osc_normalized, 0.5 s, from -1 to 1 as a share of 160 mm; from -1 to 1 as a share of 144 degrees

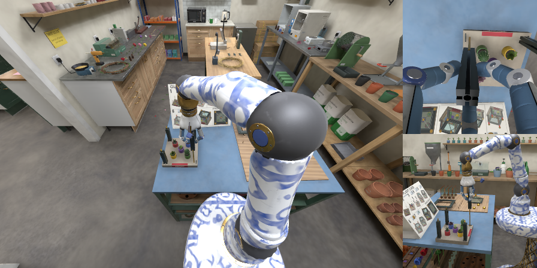R 407 195 1127, -6 -1 -100, 47 88 -4, 15, tips 0 -20 146, 13 8 146, -10 5 146. Base. Head 0 49. Camera 18 151 1605, 66 0 -75, 0 -100 0

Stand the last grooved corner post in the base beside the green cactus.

[-0.003, 0.003, -0.065, 0.000, -0.004, 0.004, 0.99, 0.000, 0.000, 0.000, 0.005, -0.007, 0.004, -0.001, 0.005, 0.006, 0.000, 0.000, 0.000, 0.000, 0.000]
